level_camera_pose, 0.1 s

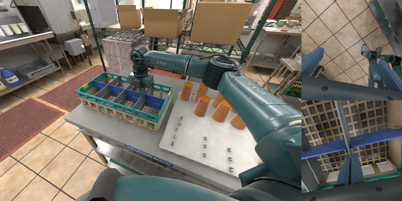R -45 387 472, 0 100 0, 92 0 -39, 2. L -517 259 114, 0 100 0, 95 0 31, 110. Base. Head -18 42. Camera 516, 0 67 74, 100 0 0
R489597368500600500592500461002 L371565278500600500595500531110 B500500500 E500500

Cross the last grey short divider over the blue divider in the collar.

R489599368501600500592499461000
